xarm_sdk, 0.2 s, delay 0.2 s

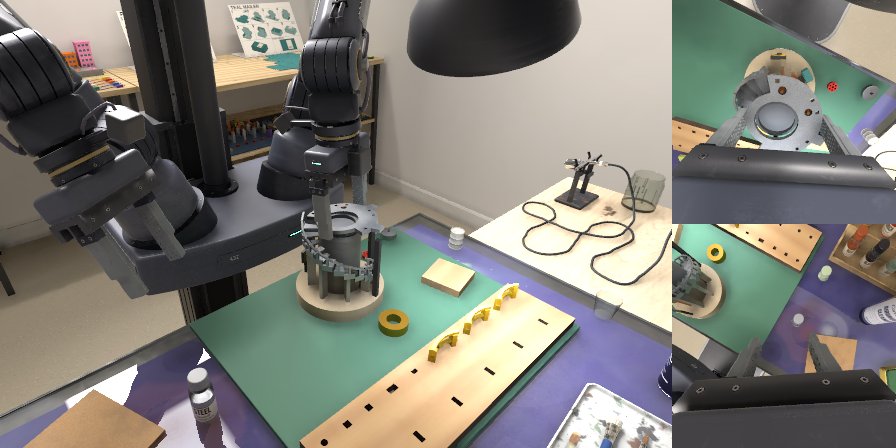R 362 -260 199, 35 25 -91, 57 -82 0, 61. L 351 31 153, 9 3 -100, -31 95 0, 94. Base. Camera 795 -361 488, -66 56 -51, 65 76 0
right.set_servo_cartesian([362.5, -260.1, 198.9, -179.7, -25.2, 34.8])
right.set_gripper_position(474)
left.set_servo_cartesian([351.4, 31.1, 152.7, -180.0, 5.2, -162.0])
left.set_gripper_position(723)
base.move(0.0, 0.0, 0.0)

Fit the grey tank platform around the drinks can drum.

right.set_servo_cartesian([362.8, -259.9, 198.8, -179.7, -25.1, 34.8])
left.set_servo_cartesian([348.6, 30.2, 146.9, -179.9, 2.7, -162.0])
left.set_gripper_position(677)
base.move(0.1, -0.1, 0.0)
